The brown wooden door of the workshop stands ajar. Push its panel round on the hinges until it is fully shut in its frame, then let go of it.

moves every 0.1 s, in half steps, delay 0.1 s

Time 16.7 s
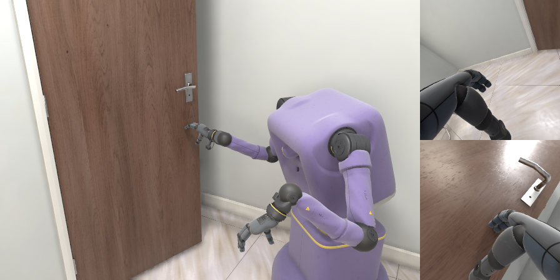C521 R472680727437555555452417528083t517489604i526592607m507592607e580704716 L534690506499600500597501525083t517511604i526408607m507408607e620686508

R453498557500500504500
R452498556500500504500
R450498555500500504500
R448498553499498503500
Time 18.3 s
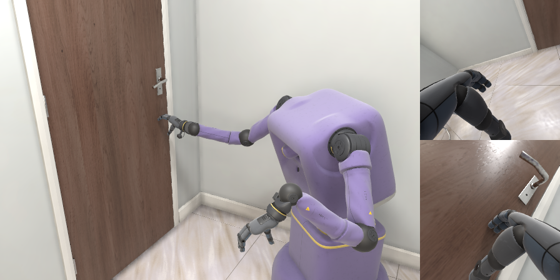C521 R431679763431554548453416526083t517489604i526588607m507588607e547684725 L534689506499600500597501525083t517511604i526408607m507408607e620686508

R467506523497498495500i500507499
R465508527i500511499
R464506525i500511498
R499500503499500498500t500502501i500508499m500503500
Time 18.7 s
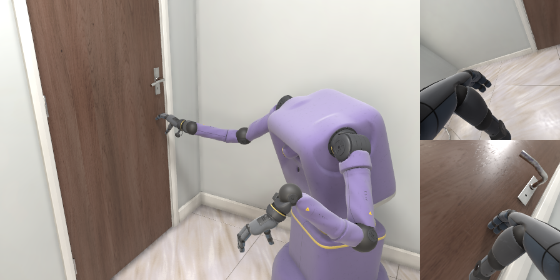C521 R428679765429553547454415525082t517489604i526587607m507587607e543681724 L534690506499600500597501525083t517511604i526408607m507408607e619686508

Ri500508498
hold
Ri500508498
hold
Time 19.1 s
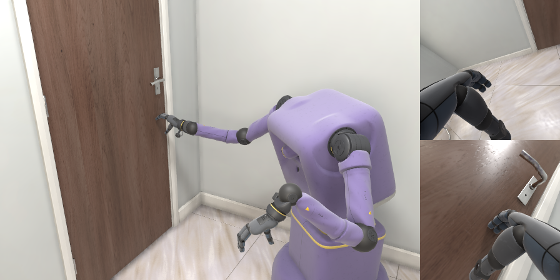C521 R428679765429553546454415525081t517491605i526588607m507588607e544682724 L534690506499600500597501525083t517511604i526408607m507408607e620686508

R499498503i500509498
R501498502
R503498501
R503496501i500508498m500501500
R506494501
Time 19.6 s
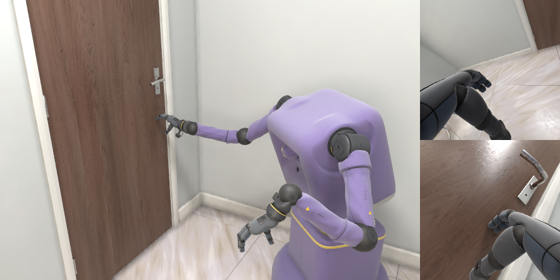C521 R428679765429553546453415525083t517491605i526590607m507590607e544682725 L534690506499600500597501525083t517511604i526408607m507408607e620686508

R521494492
R543494478500502500500i500506498
R568496462i500499500
R585496454i500497500
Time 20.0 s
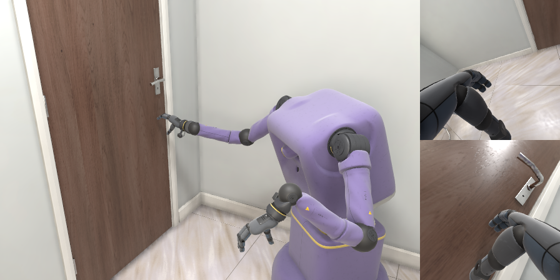C521 R433679763429553547453415526083t517491605i526593606m507593606e549685727 L534690506499600500597501525083t517511604i526408607m507408607e620686508

R593498449
R597498447i500498500m500498500e586532513
R586496453
R569496464
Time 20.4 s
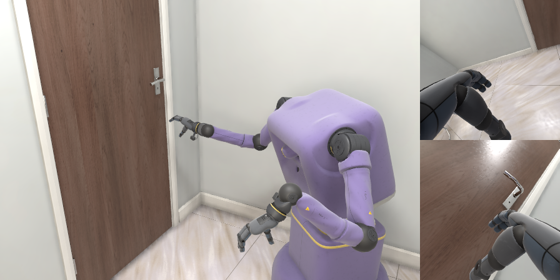C521 R452679752430554547453416526083t517491605i526590606m507590606e568693731 L534690506499600500597501525083t517511604i526408607m507408607e620686508

R543500478
hold
R503496498
hold
